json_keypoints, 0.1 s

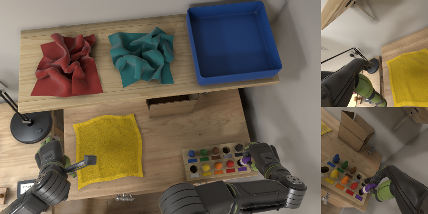R 193 -600 128, 3 -1 -100, 92 -38 3, 9, tips 16 34 124, 24 58 125, 7 59 125, -10 43 56, -22 41 51. L 482 -94 177, 0 0 -100, -100 0 0, 96, tips 15 12 123, 21 -106 124, 4 -106 125, -13 -107 122, -28 -104 102. Base. Camera 230 -273 1044, 27 -17 -95, -50 -87 1
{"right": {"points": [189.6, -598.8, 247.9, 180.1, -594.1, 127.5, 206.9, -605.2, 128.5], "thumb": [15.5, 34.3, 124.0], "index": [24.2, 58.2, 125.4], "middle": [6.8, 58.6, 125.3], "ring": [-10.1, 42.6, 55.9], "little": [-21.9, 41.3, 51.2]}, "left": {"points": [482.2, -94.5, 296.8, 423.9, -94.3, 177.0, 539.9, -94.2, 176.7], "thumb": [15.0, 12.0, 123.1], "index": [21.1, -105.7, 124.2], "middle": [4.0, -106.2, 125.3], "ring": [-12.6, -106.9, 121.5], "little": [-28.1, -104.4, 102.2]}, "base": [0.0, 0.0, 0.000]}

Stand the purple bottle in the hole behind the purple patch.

{"right": {"points": [187.1, -598.0, 228.8, 183.0, -595.6, 108.5, 201.4, -603.4, 109.4], "thumb": [17.1, 47.4, 120.0], "index": [22.8, 51.8, 123.3], "middle": [6.3, 51.2, 122.1], "ring": [-10.3, 42.8, 55.5], "little": [-21.2, 40.5, 52.0]}, "left": {"points": [481.8, -94.4, 297.2, 423.5, -94.2, 177.4, 539.5, -94.1, 177.1]}, "base": [0.0, 0.1, 0.000]}
